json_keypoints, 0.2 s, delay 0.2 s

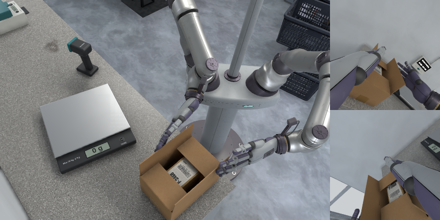R 574 -227 206, 86 44 -25, 40 -90 -19, 34, tips 61 114 82, 34 159 105, 5 170 110, -22 160 106. L 541 -113 194, -46 -87 -16, -89 46 3, 34, tips 61 -114 82, 33 -159 106, 5 -170 110, -22 -161 105. Camera 1017 -302 973, -59 -3 -81, -8 100 3
{"right": {"points": [470.1, -279.8, 236.3, 562.8, -203.0, 211.0, 584.4, -251.2, 200.8], "thumb": [61.1, 114.3, 81.9], "index": [33.5, 159.1, 105.0], "middle": [5.5, 170.2, 110.3], "ring": [-22.2, 160.1, 105.7]}, "left": {"points": [595.3, -8.0, 213.4, 516.6, -100.7, 194.9, 564.4, -125.3, 193.1], "thumb": [61.0, -114.0, 81.8], "index": [33.5, -158.8, 105.6], "middle": [5.5, -169.9, 110.4], "ring": [-22.4, -161.4, 105.0]}}

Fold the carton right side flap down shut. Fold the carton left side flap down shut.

{"right": {"points": [505.4, -243.3, 225.4, 598.2, -166.7, 200.2, 619.6, -214.4, 190.1], "thumb": [60.6, 114.9, 82.1], "index": [33.1, 159.1, 105.0], "middle": [5.5, 170.2, 110.4], "ring": [-22.2, 159.1, 107.7]}, "left": {"points": [560.3, -42.4, 204.0, 481.4, -134.9, 185.3, 529.3, -159.6, 183.4], "thumb": [61.1, -114.0, 81.9], "index": [33.8, -158.2, 105.5], "middle": [5.5, -169.6, 110.7], "ring": [-22.3, -161.6, 105.1]}}
